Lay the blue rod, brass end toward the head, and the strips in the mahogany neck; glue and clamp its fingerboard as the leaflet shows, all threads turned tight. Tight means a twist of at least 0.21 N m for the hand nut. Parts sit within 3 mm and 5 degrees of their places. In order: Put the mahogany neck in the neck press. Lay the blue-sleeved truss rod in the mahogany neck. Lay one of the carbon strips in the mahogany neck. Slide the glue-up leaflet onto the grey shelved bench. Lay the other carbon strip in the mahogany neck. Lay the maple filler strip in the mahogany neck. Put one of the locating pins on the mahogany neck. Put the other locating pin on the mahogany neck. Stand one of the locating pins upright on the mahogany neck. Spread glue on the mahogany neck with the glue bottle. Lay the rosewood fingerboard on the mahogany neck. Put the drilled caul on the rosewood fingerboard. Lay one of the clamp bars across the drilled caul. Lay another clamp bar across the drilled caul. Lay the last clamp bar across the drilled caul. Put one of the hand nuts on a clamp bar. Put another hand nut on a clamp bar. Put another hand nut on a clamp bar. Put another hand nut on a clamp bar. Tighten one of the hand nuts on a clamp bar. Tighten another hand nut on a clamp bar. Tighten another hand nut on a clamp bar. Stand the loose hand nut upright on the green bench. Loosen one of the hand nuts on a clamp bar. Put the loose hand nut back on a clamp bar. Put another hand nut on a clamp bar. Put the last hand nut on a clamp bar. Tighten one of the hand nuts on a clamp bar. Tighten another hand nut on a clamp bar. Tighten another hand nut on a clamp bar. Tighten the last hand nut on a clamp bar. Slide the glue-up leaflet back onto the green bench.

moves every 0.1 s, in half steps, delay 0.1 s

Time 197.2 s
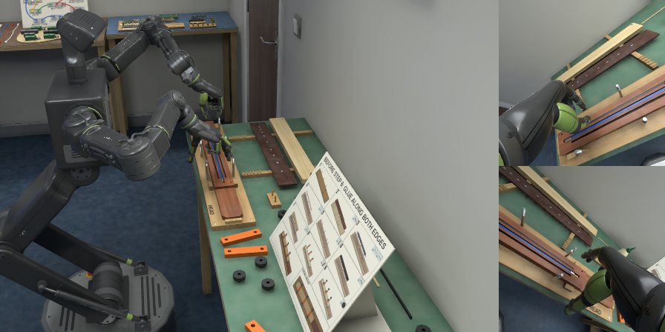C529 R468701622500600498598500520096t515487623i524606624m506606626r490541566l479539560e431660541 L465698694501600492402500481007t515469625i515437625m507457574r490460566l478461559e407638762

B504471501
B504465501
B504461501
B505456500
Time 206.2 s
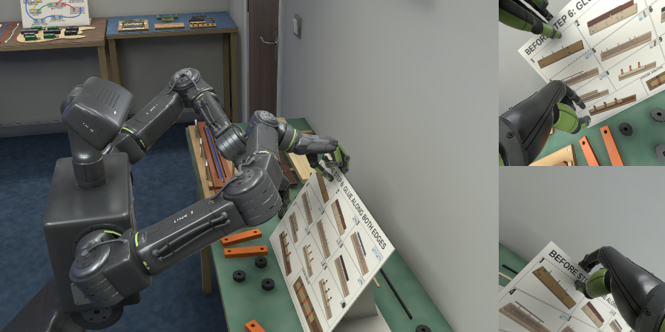C529 R551668538545588487589457518011t514535624i523561625m506561625r490542559l478541554e501637461 L515698540501600492402500479007t515469625i515437625m507457574r490460566l478461559e456638607

Rt503520493
R498498492t503521492i498488496m499490495r500501498
R501498484499498497500t503522491l500501499
R503500469499494497500
R507500452502492497500
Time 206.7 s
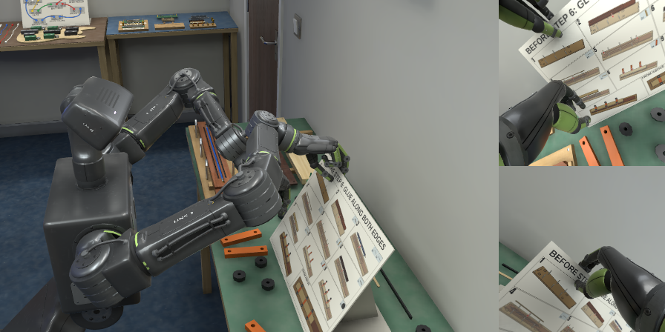C529 R551668536545588487589458519010t514535624i523561625m506560625r490543557l478541552e501636460 L515698540501600492402500479007t515469625i515437625m507457574r490460566l478461559e456638607

R511498434502492497500
R515498417499490497500t503521492i498486495m500489495r499500499l501500499
R516500404499492497500
R517500395
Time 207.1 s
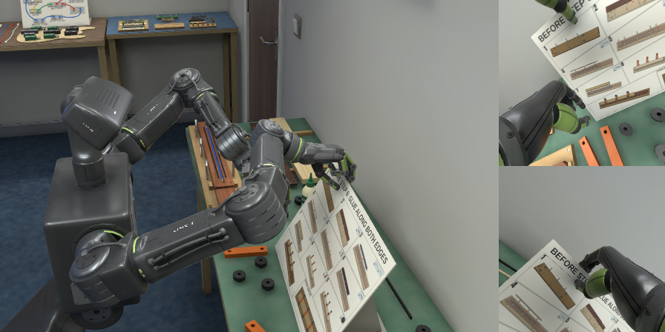C529 R554667524546588490587458524010t516536623i523562625m506560624r490543557l478542552e502637445 L515698540501600492402500479007t515469625i515437625m507457574r490460566l478461559e456638607

R519500391
R521500392t500520492m499492496
R520500394
R518500393
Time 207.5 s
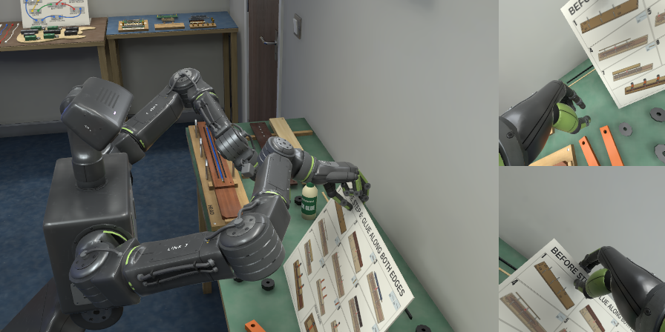C529 R558667502545589491587458525010t516536624i523562625m506559624r489543556l478542551e500639423 L515698540501600492402500479007t515469625i515437625m507457574r490460566l478461559e456638607

R519502391
R518500393
R518500393
R520500394
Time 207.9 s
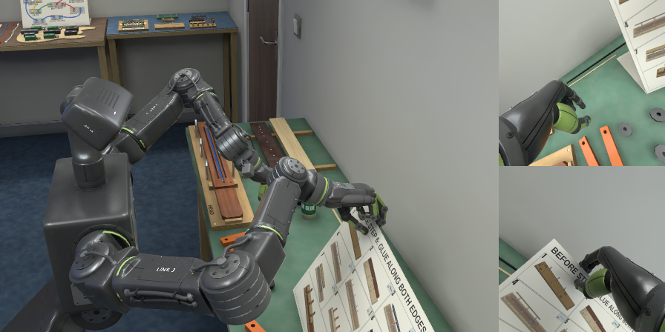C529 R563667479545589491587458525010t516536623i523562625m505559624r489543556l478542551e493644405 L516698540501600492402500479007t515469625i515437625m507457574r490460566l478461559e456638607

R520500394t499520493i499486496m500491496
R520500394
R520500394t499520492i498484495
R520500394t498519492i498485495
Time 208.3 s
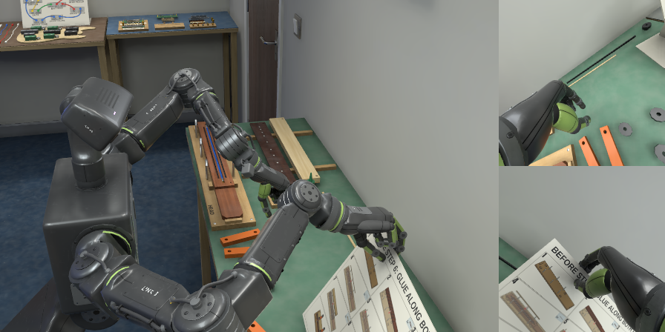C529 R567667457545589491587458524010t516536624i524564626m506559625r489543556l478542551e484650390 L515698540501600492402500479007t515469625i515437625m507457574r490460566l478461559e456638607

R519500391t498517493i498486495m500492496
R519500391
R521500392
R521500392t498518493i498483495
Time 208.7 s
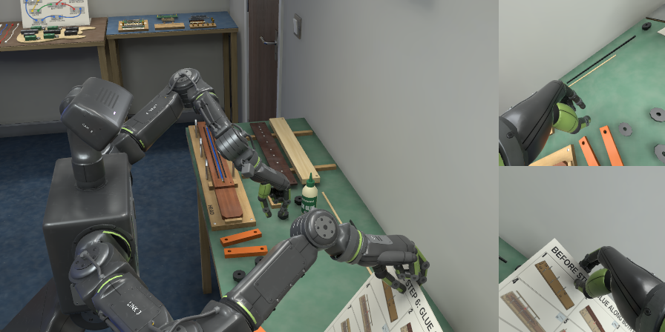C529 R572667435545589491587458524010t516537623i523564626m506559625r489543556l478542551e475656381 L515698540501600493402500479007t515469625i515437625m507457574r490460566l478461559e456638607

R518500396e467516477
R518500400t498520492i498482494m499491495e471510482
R516500411t497519492i498484494
R512500425t497519493i498485495m500491496
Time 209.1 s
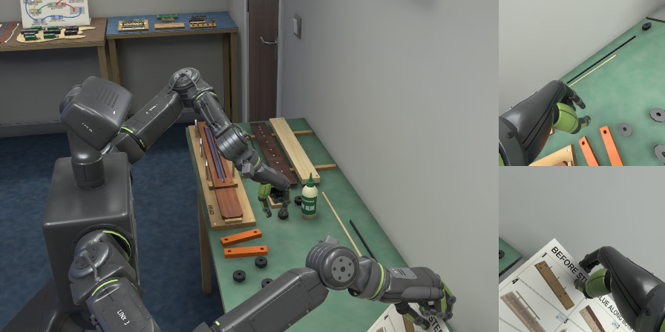C529 R576667413545589491587458524010t516536623i524563626m506559625r489543556l478542551e469658377 L516698540501600493402500479007t515469625i515437625m507457574r490460566l478461559e456638607

R511500453499496494500e487496494
R508502479i498484495e489476498
R504502486i498485495e484462499
R502502482500500496500t498510497i499492498m499496498e482468498
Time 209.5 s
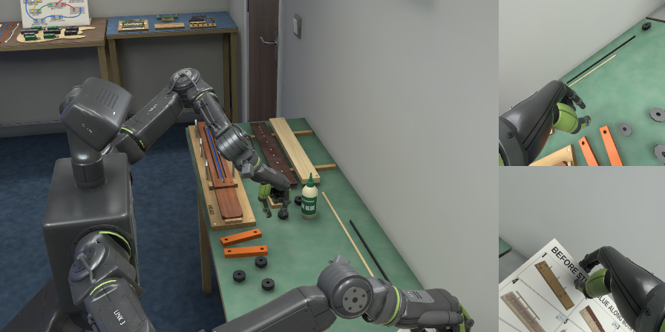C529 R579667402546588492587457525010t516536624i524563626m507559625r489543556l478542551e467657376 L515698540501600493402500479007t515469625i515437625m507457574r490460566l478461559e456638607

R500502486t499500500i500499500m499500500e488486497
Rt500498500i500502500m500502500
Rt500495500i500503499m500504499
Rt499490500i500506499m501508499r500499502l500499501
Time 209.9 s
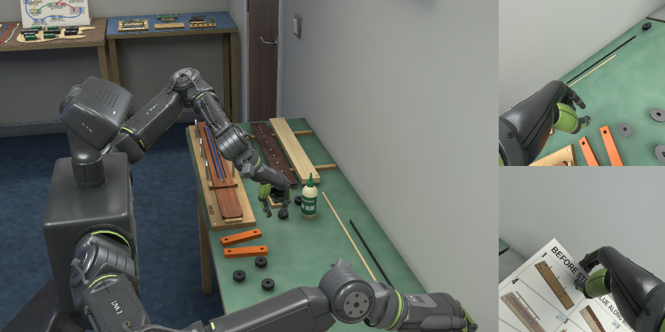C529 R579667400546588491587457524013t516536623i524566626m506561625r489543556l478542551e465652376 L516698540501600493402500479007t515469625i515437625m507457574r490460566l478461559e456638607

Rt499488501i500506499m500508500r500499504l500499504
Rt499489501i500502500m500505501l500499503
Rt499496501i500499500r500499506l501499505
Rt499500500i500498500l500500503
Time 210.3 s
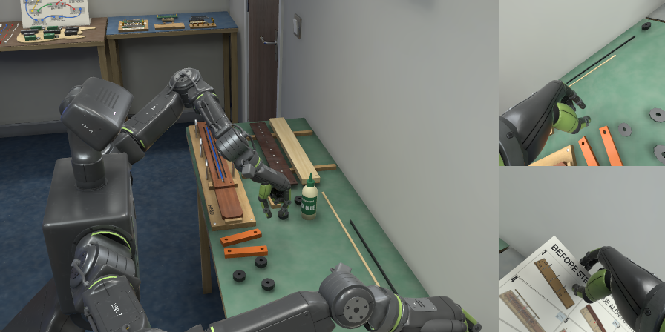C529 R579668399547588491586456525032t515524624i524572625m506569625r490542560l478541554e464652376 L516698540501600493402500479007t515469625i515437625m507457574r490460566l478461559e456638607

R496494502t500502500r500499505l500500503
Ri500499500r500500502
Rr500500502
Rl501500501
hold
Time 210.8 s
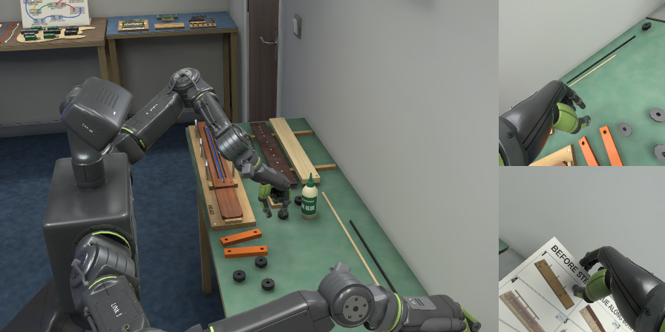C529 R579667399547588492586456525030t515524624i524569625m506569625r490540566l478540559e464652376 L516698540501600493402500479007t515469625i515437625m507457574r490460566l478461559e456638607

Rl501499501
R497496505
hold
R497496505
hold
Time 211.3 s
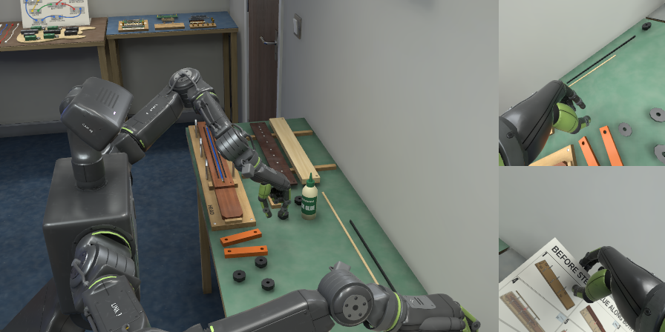C529 R579667400547588492586456525030t515524624i524569625m506569625r490540566l479539559e464652376 L516698540501600493402500479007t515469625i515437625m507457574r490460566l478461559e456638607

hold
R499490509
R502482520
R505470536e522488514
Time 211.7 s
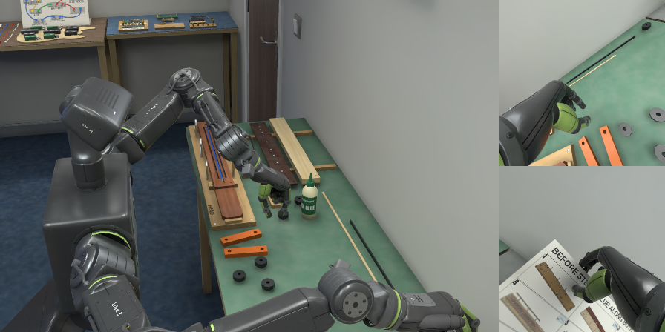C529 R579666401548588492586456525030t515524624i524569625m506569625r490540566l479539559e464652376 L516698540501600493402500479007t515469625i515437625m507457574r490460566l478461559e456638607

R510462549
R511458554
R509458553
R505466541
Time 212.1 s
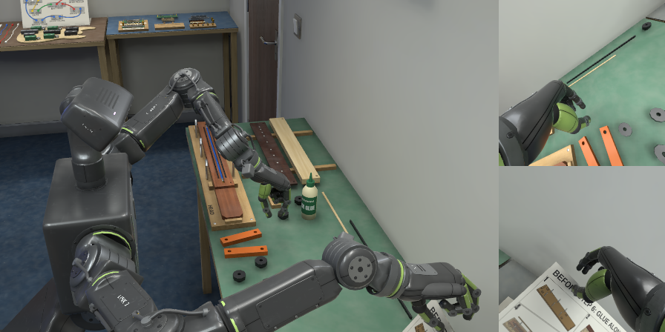C529 R582659411547588492586456525030t515524624i524569625m506569625r490540566l479539559e469648380 L516698540501600493402500479007t515469625i515437625m507457574r490460566l478461559e456638607

R502478527
R500488514
R500494504
hold
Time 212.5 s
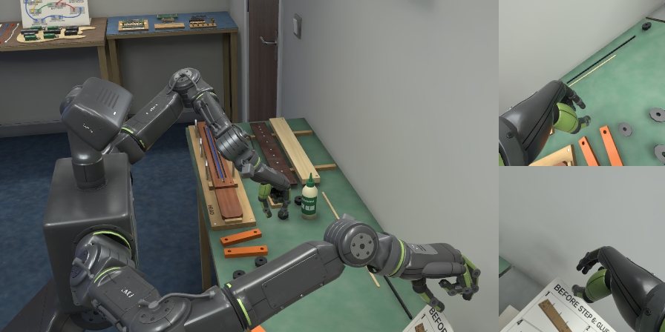C529 R583655416547588492586456525030t515524624i524569625m506569625r490540566l479539559e472644383 L516698540501600493402500479007t515469625i515437625m507457574r490460566l478461559e456638607

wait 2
Rt500496501i499505502m500496498
Rt500486502i497517503m499483486
Rt500475501i496524501m499477470
Rt500471498i495529496m500481460
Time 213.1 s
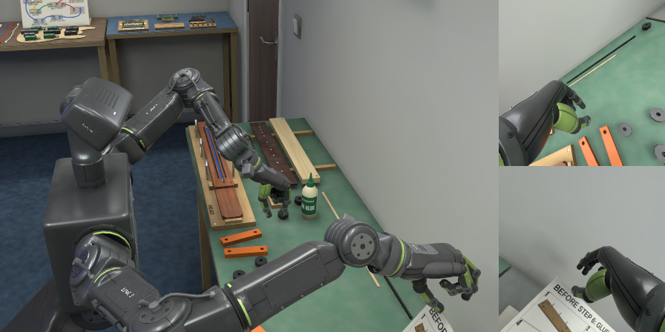C529 R583655416547588492586456525035t515519626i523577628m506562621r490540566l479539559e472644383 L516698540501600493402500479007t515469625i515437625m507457574r490460566l478461559e456638607

Rt500477497i494520496m501493469
Rm501500482
Rm500499492
Rm500499496
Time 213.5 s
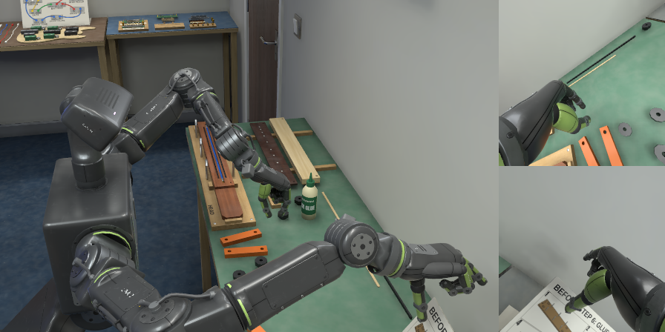C529 R583655416547588492586456525071t515489623i516605624m506545579r490540566l479539559e472644383 L516698540501600493402500479007t515469625i515437625m507457574r490460566l478461559e456638607

hold
hold
R497484505499500502500t500505501i499496501 L499488502
R499474513500500504500t500516502i499482502 L505478503t500498500i500501500
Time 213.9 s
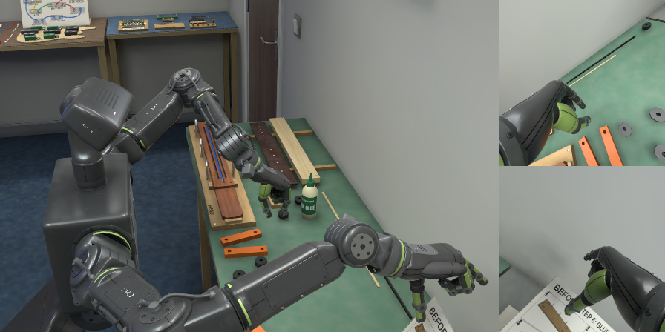C529 R583655416547588492586456525072t515488623i515606624m506544575r490540566l479539559e472644383 L516698540501600493402500479007t515469625i515437625m507457574r490460566l478461559e456638607

R507476542504500517500t500516501 L531478508502500501500t500494499i500505499m500500499l501500499
R514486575506500532500t500512500i500487500 L562488511504500500500t500499500i500501500m500499500l501500500
R523492607507498545500t500510500i500490500 L592496515506500502500t500499500i500501500
R525496618509498546500t500513500i500489500 L604498518506500502500t500501500i500499500e541508462
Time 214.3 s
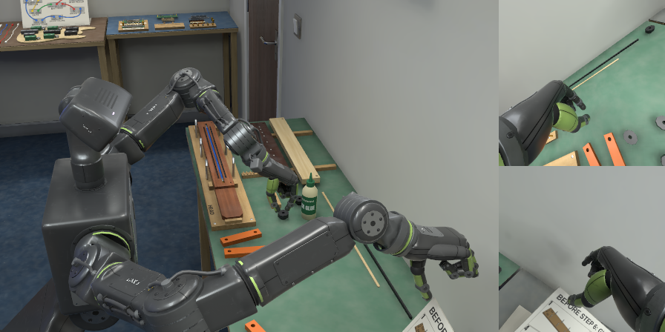C529 R584651424536593494591467524046t515504625i514588626m506544575r490540566l479539559e478637391 L522694541501600494402500479002t515466624i516440625m507457574r490460566l479461559e458637605

R517496593506498532500t500513500i500488500 L579498514504502500500e530504467
R504496557504500517500t500510500i500488500 L545498507
R498494534502502508500t500509500i500487500 L527496503502500497500
R499494532501502506500t500509500i501487500 L526494504
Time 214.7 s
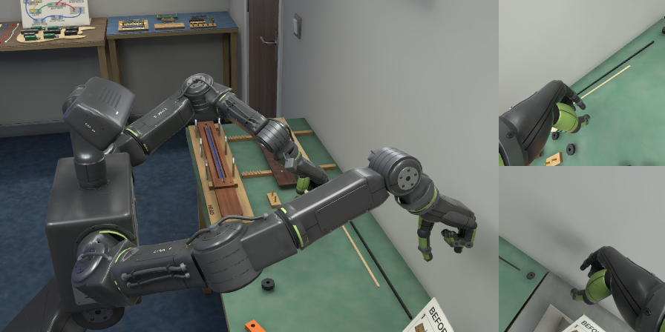C529 R587652445511599498596490524025t515518625i515574626m506544575r490540566l479539559e491631412 L540695544499600497402498480004t515467624i516440625m507456574r490460566l479461559e465639598

R505496536501500506500t500510500i500493500 L529498506501500498500
R509496539500500507500t500502499i500496499e527510548 L532500509502500501500
R506496539500500507500t501511497i502487496m500500498r500500498l500500499e535528546 L533500507
R508500559502502508500t500504500i500498500m500500499r501500500l500500501e537528566 L554498508
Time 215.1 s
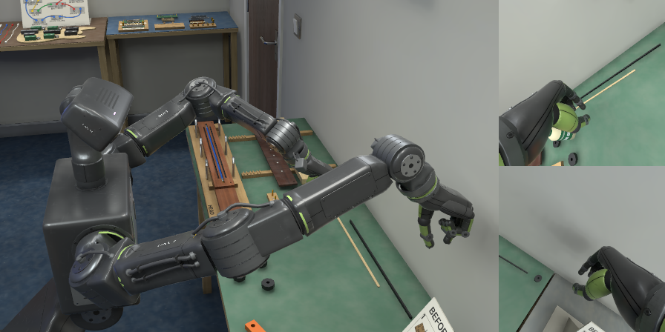C529 R588651452506600499597494524010t515528625i515562626m506544575r490540566l479539559e495632421 L547695545499600499402499480004t515467624i516440625m507456574r490460566l479461559e468641595

R513502596502504508500t500502501l500500501e532516610 L587498515501500498500
R515516618t500498501m500500501r500500501e525510618 L607508518
R513542615499504502500t501508498i501493498m500500499r499500499l500500499e518520587 L609526522501502498500
R509568579t500501500i500501500m500499500r499500500l501500500e515532528 L584552517
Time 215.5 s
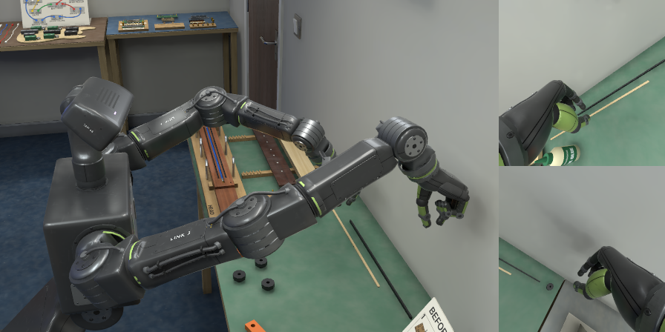C529 R590653470501600500597499523005t515532624i516559625m506544574r491540566l479539560e502636439 L564695547499600499402499480004t515467624i516440625m507456574r490460566l479461559e476645586

R502590542 L551576509
R497604512m500500501 L525586502
R494608501 L506580499
R496610500 L497564501
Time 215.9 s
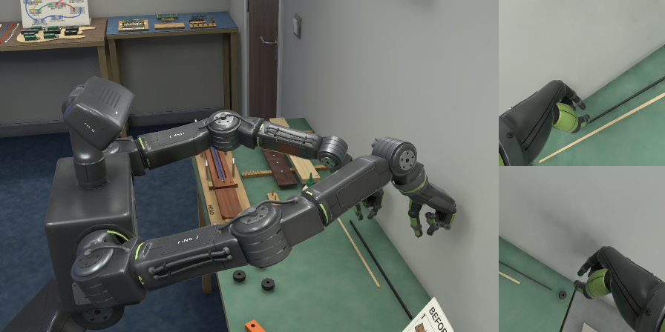C529 R592672482500600500598500521003t515533624i516559625m506543574r490540566l479539560e505643437 L578710550499600499402499481004t515467624i516440625m507456574r490460566l479461559e483658576

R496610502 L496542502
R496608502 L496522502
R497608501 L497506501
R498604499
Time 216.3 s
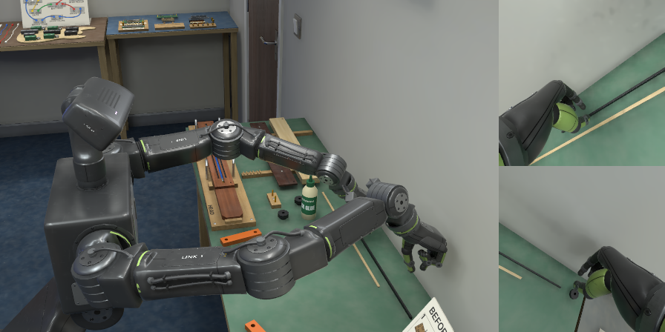C529 R592696482500600500598500521004t515533624i516560625m506544574r490540566l479539560e506654430 L578721550500600499402500481004t515467624i516440625m507456574r490460566l479461559e483663576

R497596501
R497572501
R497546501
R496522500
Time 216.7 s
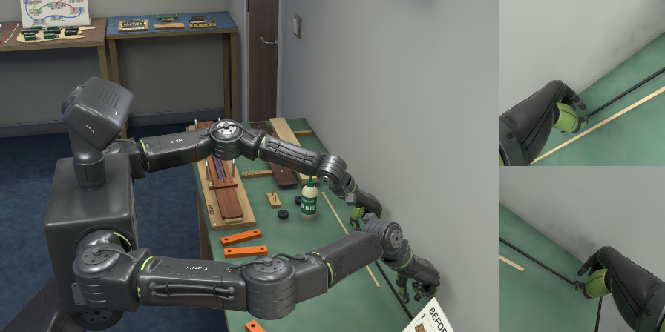C529 R592717482500600500598500521004t515533624i516560625m506544574r490540566l479539560e508663428 L578721550500600499402500481004t515467624i516440625m507456574r490460566l479461559e483663576

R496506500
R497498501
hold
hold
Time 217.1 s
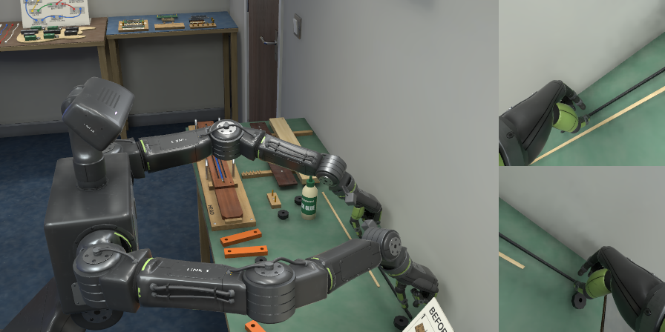C529 R592720482500600500598500521004t515533624i516560625m506544574r490540566l479539560e508664428 L578721550500600499402500481004t515467624i516440625m507456574r490460566l479461559e483663576

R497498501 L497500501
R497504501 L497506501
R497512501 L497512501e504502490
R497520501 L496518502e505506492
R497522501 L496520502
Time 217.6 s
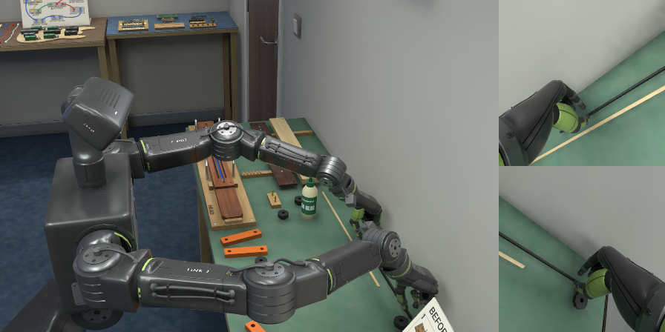C529 R592722482500600500598500521004t515533624i516560625m506544574r490540566l479539560e508665428 L578723550500600499402500481004t515467624i516440625m507456574r490460566l479461559e483664576

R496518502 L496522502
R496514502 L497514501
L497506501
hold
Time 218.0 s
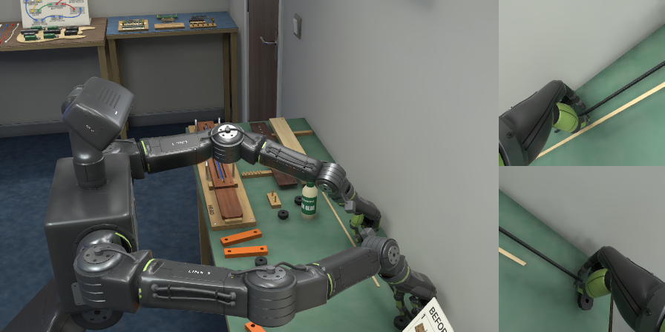C529 R592726482500600500598500521004t515533624i516560625m506544574r490540566l479539560e508667429 L578727550500600499402500481004t515467624i516440625m507456574r490460566l479461559e484666575

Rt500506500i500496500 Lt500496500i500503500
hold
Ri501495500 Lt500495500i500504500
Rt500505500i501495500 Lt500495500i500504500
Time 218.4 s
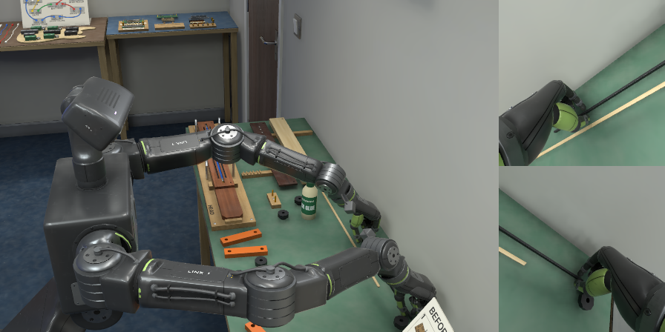C529 R592726482500600500598499521000t515537625i516558626m506544574r490540566l479539560e508667429 L578727550500600499402500481001t515465624i516441625m507456574r490460566l479461559e484666575

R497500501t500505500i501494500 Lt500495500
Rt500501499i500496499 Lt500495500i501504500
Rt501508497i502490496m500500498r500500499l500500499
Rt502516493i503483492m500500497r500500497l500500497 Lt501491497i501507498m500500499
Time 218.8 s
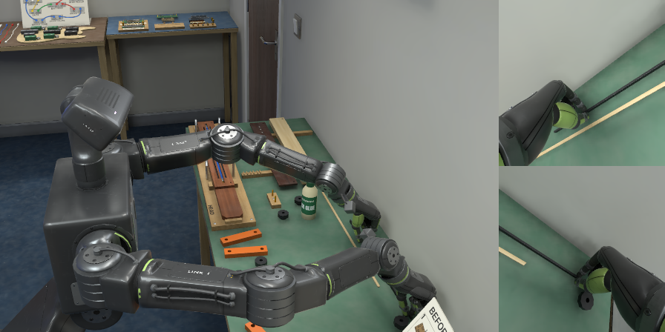C529 R592726482500600500598499521000t515539625i516555627m506544574r490540566l479539560e508667429 L578727550500600499402500481000t515462625i516445626m507456574r490460566l479461559e484666575

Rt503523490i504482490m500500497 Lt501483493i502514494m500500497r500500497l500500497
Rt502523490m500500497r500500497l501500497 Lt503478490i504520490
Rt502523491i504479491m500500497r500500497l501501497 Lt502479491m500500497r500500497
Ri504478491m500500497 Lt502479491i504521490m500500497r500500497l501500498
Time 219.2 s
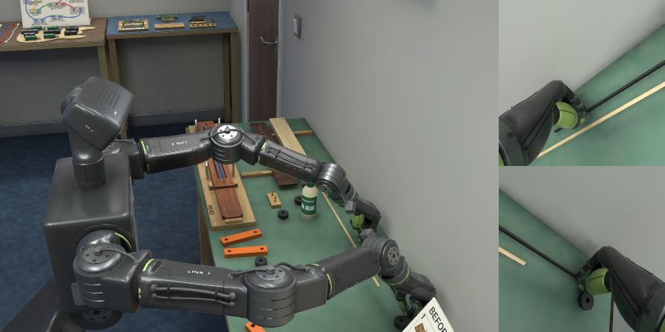C529 R592726482500600500598500521000t515541624i516554625m506544571r490540563l479539557e508668429 L578727550500600499402500481000t515459624i516446625m507456572r490460563l479461557e484666575

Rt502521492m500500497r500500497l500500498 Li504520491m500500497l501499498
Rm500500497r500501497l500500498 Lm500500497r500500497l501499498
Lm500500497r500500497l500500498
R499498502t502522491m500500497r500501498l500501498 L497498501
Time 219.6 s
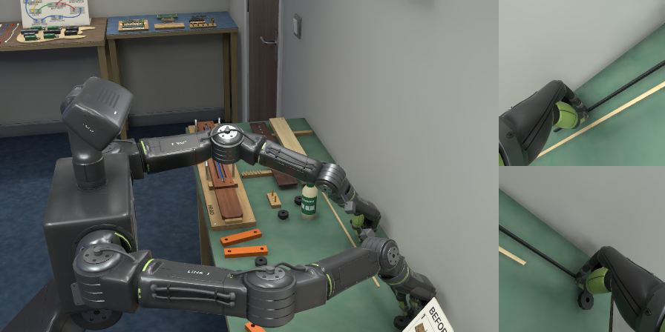C529 R592726482500600500598500521000t515541624i517554626m506544567r490540559l479540554e508667429 L578727550500600499402500481000t515459624i516446625m507456568r490460560l479460555e484666575

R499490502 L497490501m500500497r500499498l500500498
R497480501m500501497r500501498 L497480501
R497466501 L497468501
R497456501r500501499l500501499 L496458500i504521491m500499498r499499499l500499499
